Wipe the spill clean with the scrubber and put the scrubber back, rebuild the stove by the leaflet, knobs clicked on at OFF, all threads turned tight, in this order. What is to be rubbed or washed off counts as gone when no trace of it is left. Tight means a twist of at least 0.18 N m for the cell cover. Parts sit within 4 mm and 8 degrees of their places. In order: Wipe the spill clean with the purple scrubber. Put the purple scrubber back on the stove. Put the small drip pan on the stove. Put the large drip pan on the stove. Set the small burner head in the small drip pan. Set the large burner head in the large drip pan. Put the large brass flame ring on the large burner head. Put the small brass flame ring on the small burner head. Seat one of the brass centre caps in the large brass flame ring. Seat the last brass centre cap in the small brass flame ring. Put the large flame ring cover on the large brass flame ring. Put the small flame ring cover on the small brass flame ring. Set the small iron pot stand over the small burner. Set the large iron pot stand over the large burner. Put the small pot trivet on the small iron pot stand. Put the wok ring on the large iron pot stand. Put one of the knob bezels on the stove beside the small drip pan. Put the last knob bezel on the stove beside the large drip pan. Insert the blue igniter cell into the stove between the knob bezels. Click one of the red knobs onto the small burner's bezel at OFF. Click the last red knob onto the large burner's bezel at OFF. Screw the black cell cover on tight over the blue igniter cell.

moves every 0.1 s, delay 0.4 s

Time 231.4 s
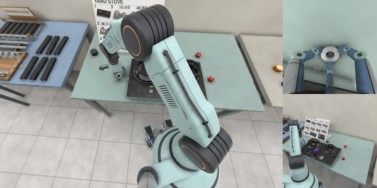C566 R457661359500600500519500598048t500469647i528517646m473516646e504544310 E483566

R511457486
R520463474
R527473466
R531482461
R533489459
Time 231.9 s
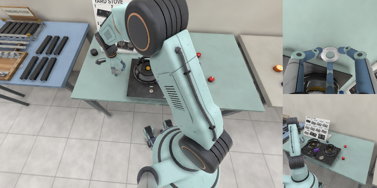C566 R459644357500600500519500598048t500469646i528517646m473516646e508535305 E483566

R533494458
R537497462
R543500472
R548502482
R551504489
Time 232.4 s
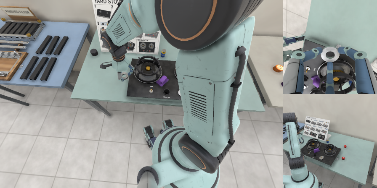C566 R475633338500600501519500598048t500469646i528517646m473516646e521517291 E483566

R551509492
R549515493i493497498m505496498
R540521494
R526525496
R514524498
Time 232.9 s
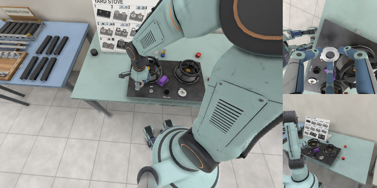C566 R500634326499600500519500598048t500469646i528517646m473516646e535508279 E483566

R506519499
R502511500
R500504500
hold
hold
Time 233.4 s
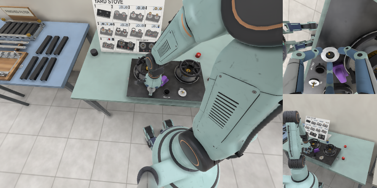C566 R516645324500600500519500598048t500469646i528517646m472516646e538509282 E483566

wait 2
R500501500501500500500
R499503499
R499504498501500500500
R500505499
R501505500
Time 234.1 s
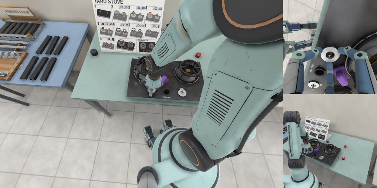C566 R516647324500600500519500598048t500469646i528517646m472516646e537510284 E483566

R500505500
R500506500
R500506500t500504499i495496498m507497498
hold
R500500500
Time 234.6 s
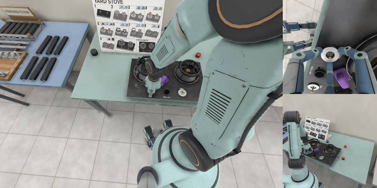C566 R516650324500600501519499598048t500469646i528517646m472516646e536511286 E483566

hold
hold
hold
hold
hold
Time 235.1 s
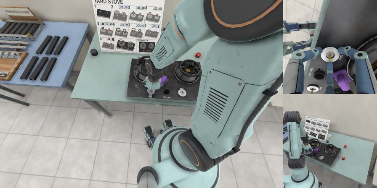C566 R516651324500600501520499598048t500469646i528517646m473516646e535511287 E483566

Rt500502499i497498499m503498499
Rt500501500i499500500m501500500
Rt500498500i502501500m498501500
Rt500496500i504502500m496502500
Rt500495500
Ri502501500
hold
Rt500498500
R500493500
R500481500
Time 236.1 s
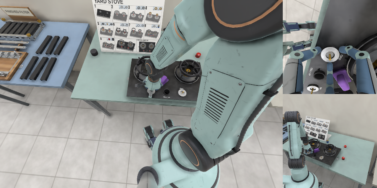C566 R516651323500600501519499598056t500465646i532518646m469518646e535511287 E483566

R501467502m499501500
R502456505500499500500
R505455516500498500500i501500500
R509462529500498499500
R513472541499498499500
R515482548499497500500
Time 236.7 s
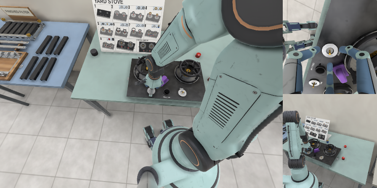C566 R516643324500600502519498598058t500462646i532519646m468518646e539508280 E483566

R516490551500497500500
R516496551
R516499551500498499500
R516500552500497500500
R516500553501497500500
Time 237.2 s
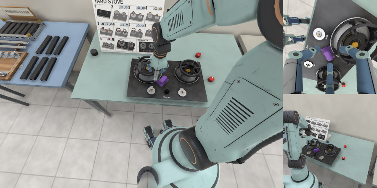C566 R521624341500600501515499599059t500462646i533518646m468519646e543506277 E483566

R517500552501498500500
R516501552500498500500
R516502552500497499500
R516506551501497499500
R516510550501498500500
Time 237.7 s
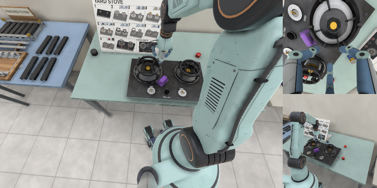C566 R530623369500600500510500599059t500462646i533519646m468519646e542515296 E483566

R515518547501498500500
R513528541501498500500
R509534530501498500500
R504535516501498500500
R501529506
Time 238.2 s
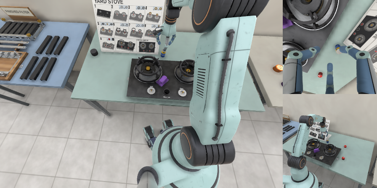C566 R539625398500600499506501600059t500462646i533519646m468519646e544532317 E483566

R500521502
R500513500
hold
hold
hold
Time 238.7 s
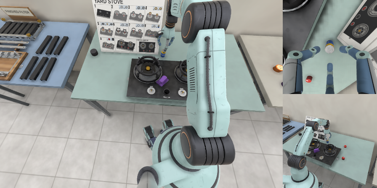C566 R543642411500600499502501600059t500462646i533519646m468519646e546550330 E483566

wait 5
R500500499
hold
hold
hold
R500504500
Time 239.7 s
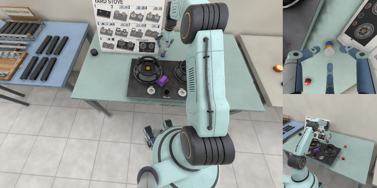C566 R543645411500600500502500600059t500462646i533519646m468519646e546551330 E483566

R501508499
R501512499
R500513499
R500510500
R500505500
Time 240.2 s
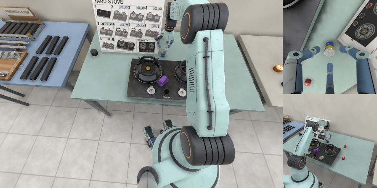C566 R543646411500600500502500600059t500462646i533519646m468519646e546551330 E483566

R500502500
hold
hold
Rt500511500i490495500m510494500
hold
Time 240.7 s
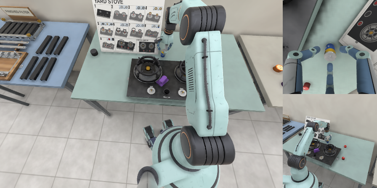C566 R543651411500600500502500600059t500462646i533519646m468519646e546553331 E483566

Rt500511500i490495500m510494500
Rt500511500i490494500m510494500
Rt500511500i490494500m510494500
Ri493496500m507496500
Rt500501498i496498497m505497497
Rt500507495i489494493m512493492
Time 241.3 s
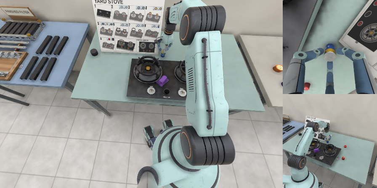C566 R543651411500600500502500600037t500474646i523514646m477513647e546553331 E483566

Rt500513492i482489488m519489488
Rt500514493
R500493499i482491490
R500482497
R500473487
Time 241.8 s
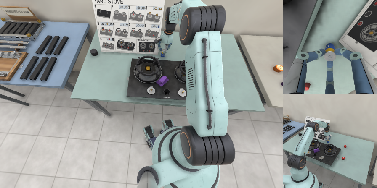C566 R543651411500600500502500600028t500478646i519511646m481511646e546553331 E483566

R499469471
R498472459
R498477453
R498481450
R498483450
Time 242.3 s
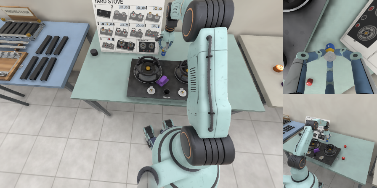C566 R543643406500600500502500600027t500479645i519511645m481511646e546547328 E483566

R498484449
R498484448
R499484449
R499483449
R498484449
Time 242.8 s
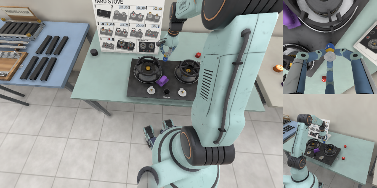C566 R542631380500600501502499600027t500479645i519511645m481511646e545524308 E483566

R498485450
R498488449
R498492448
R498501450
R499512453
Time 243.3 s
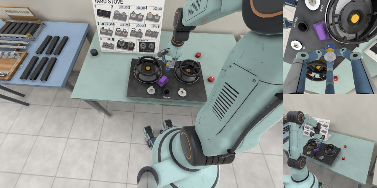C566 R542623352500600501502499600027t500479645i519511645m481511646e546509285 E483566

R499521466
R499527481
R499526492
R500519498
R500511500
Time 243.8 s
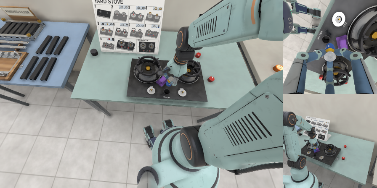C566 R541624326500600501502499600027t500479645i519511645m481511646e547502262 E483566

hold
hold
hold
hold
hold
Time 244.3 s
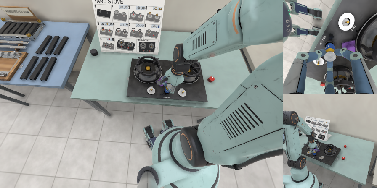C566 R541635322500600500502500600027t500479645i519511645m481511646e546503268 E483566

R501501500
R501502500i483490491
R500503500500500499500
R500504500
R500505500
R500505500
R500506499
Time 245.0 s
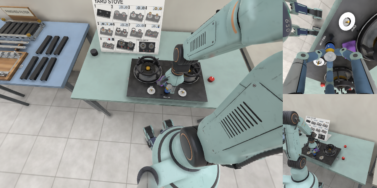C566 R541635322500600500502500600027t500479645i519511646m481511646e546503269 E483566

R500506499
R500505500
R500505501
R500505500
R500505500
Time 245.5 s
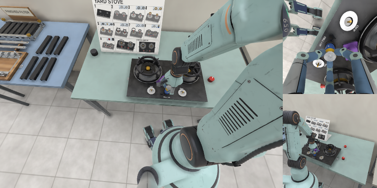C566 R541638322501600500502500600027t500479645i519511646m481511646e546504272 E483566

R500505500
R500505500
R500505500
R500505500
R500505500
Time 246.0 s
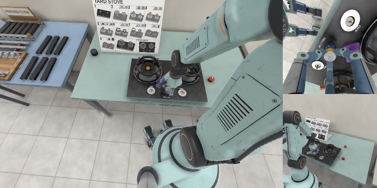C566 R541641322501600500502500600027t500479645i519511646m481511646e545505275 E483566

R500505500
R500506500
R500506500
R500505500
R500505500
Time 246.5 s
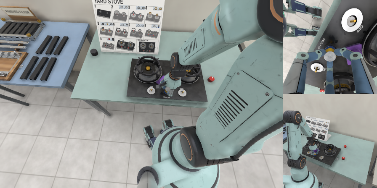C566 R541644322501600500502500600027t500479645i519511646m481511646e545506278 E483566

R500505500
R500505500
R500503499
R500499500
hold
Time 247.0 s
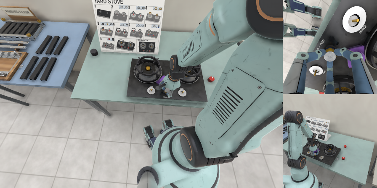C566 R541648322501600500502500600027t500479645i519511646m481511646e545508282 E483566

R500500500
hold
hold
hold
Rt500510496i487493494m513492493
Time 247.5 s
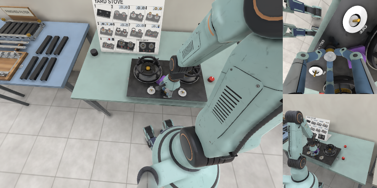C566 R541648322501600500502500600027t500479645i519511645m482511646e544508282 E483566

Rt500503499i495497498m505497498
Rt500499500i501500500m499501500
Rt500497500i503501500m498502500
R500501500t500495500i504502500m496502500
Rt500487500i511507500m488507500
Rt500489501m490506501
Ri507505501
Rm497502500
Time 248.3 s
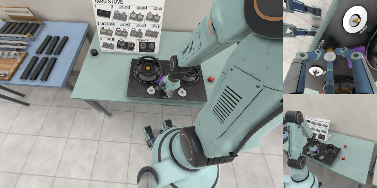C566 R541648322501600500502500600032t500476646i521512646m479512646e544508282 E483566

hold
R500498500
R500487500
R503476498
R518475492
R534479486
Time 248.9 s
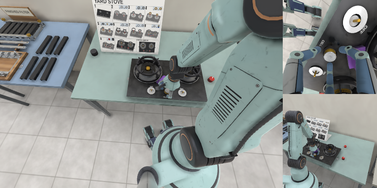C566 R541648322501600500502500600056t500465647i531518647m469518647e544508283 E483566

R543488482500501500500
R547496481
R550502484499501500500
R552505488
R554506494499501499500
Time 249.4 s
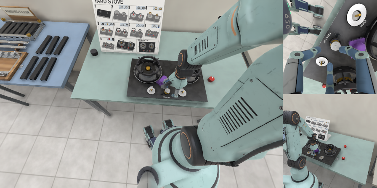C566 R549638319501600500502500600056t500465647i531518647m469518647e547504269 E483566

R554505499500502499500
R553506506
R551506512
R550506520499501499500
R547506526
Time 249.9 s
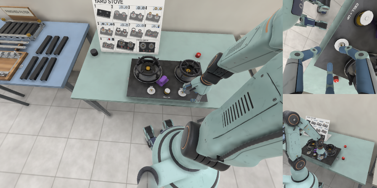C566 R576638312499600500504500600056t500465647i531518647m469518647e550504270 E483566

R543506531500501499500
R539506535
R535506540500501499500
R530506543
R526508544501501499500
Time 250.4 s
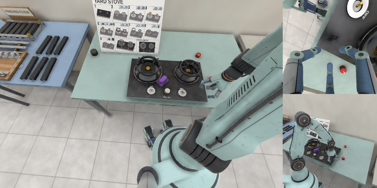C566 R603641320499600500506500600056t500465647i531518647m469518647e565509284 E483566

R523511542501502499500
R518516533
R513520523
R507519512
R502514504
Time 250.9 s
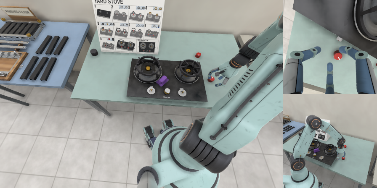C566 R621645343500600499508501600056t500465647i531518647m469518647e578521299 E483566

R499508500
hold
R500500500
hold
hold
